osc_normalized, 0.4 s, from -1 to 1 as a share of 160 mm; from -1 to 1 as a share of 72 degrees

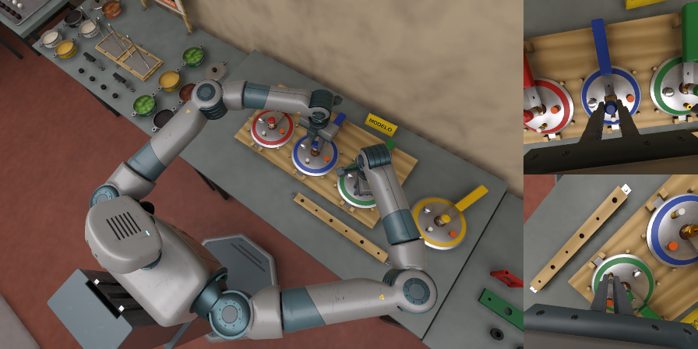R 617 -303 933, -1 0 -100, 80 60 -1, 12. L 672 -88 949, 0 0 -100, -1 -100 0, 28. Base. Camera 216 -345 1961, 22 32 -92, 61 -78 -12

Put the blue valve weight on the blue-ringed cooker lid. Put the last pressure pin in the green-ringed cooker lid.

[-0.002, 0.003, -0.087, 0.000, 0.000, 0.000, 1.00, 0.001, 0.002, -0.096, 0.000, 0.000, 0.000, 1.00, 0.000, 0.000, 0.000]
